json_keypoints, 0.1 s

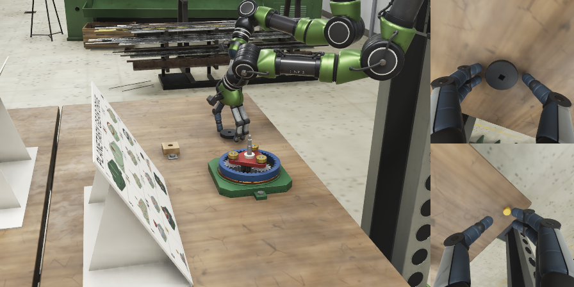R 308 -414 62, 0 1 -100, -80 -60 -1, 32, tips 0 -25 145, 12 24 147, -12 24 146. L 465 -99 18, 0 0 -100, 32 -95 0, 70, tips 0 44 146, 12 -42 147, -12 -44 146. Base. Camera 1010 1247 622, -32 -86 -41, -94 35 0
{"right": {"points": [307.2, -414.8, 182.0, 328.4, -398.1, 62.2, 287.1, -428.9, 61.7], "thumb": [0.0, -24.7, 145.1], "index": [11.5, 23.9, 146.6], "middle": [-11.5, 23.9, 146.3]}, "left": {"points": [465.6, -99.6, 138.1, 479.5, -141.8, 17.9, 450.6, -56.9, 18.2], "thumb": [0.0, 43.8, 145.6], "index": [11.5, -42.3, 147.0], "middle": [-11.5, -43.6, 146.3]}, "base": [0.0, 0.0, 0.000]}

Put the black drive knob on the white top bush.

{"right": {"points": [306.1, -416.1, 182.1, 327.0, -400.4, 62.2, 285.3, -430.9, 62.0], "index": [11.5, 24.1, 146.7], "middle": [-11.5, 24.0, 146.2]}, "left": {"points": [465.5, -99.5, 138.1, 479.5, -141.9, 18.0, 450.5, -56.6, 18.3], "thumb": [0.0, 43.5, 145.6], "index": [11.5, -43.2, 147.0], "middle": [-11.5, -44.1, 146.4]}, "base": [0.0, 0.1, 0.000]}
